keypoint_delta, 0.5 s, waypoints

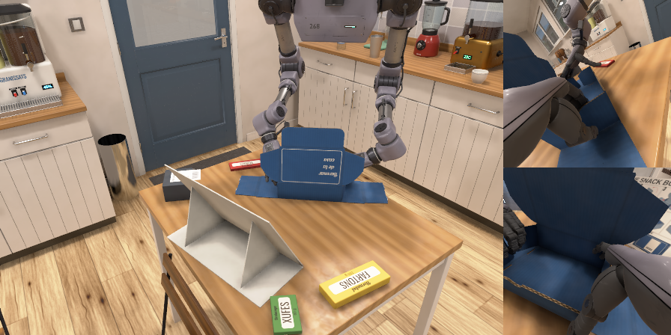R 110 756 1225, 42 90 -5, -12 0 -99, 96, tips 15 -38 107, 29 132 104, 5 134 105, -19 133 102, -45 125 81. L 321 762 1188, -30 95 13, 95 31 -9, 26, tips 15 -26 124, 22 -67 125, 5 -67 125, -13 -68 121, -32 -67 109. Base. Camera 810, -2 51 86, 100 4 0

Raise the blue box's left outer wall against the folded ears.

R500501500501499500501499500t500500500i500500500m500498500r500499500l500500500 L540443500487501485481492486t500500500i500500500m500500500r500500500l500499500 B500500500
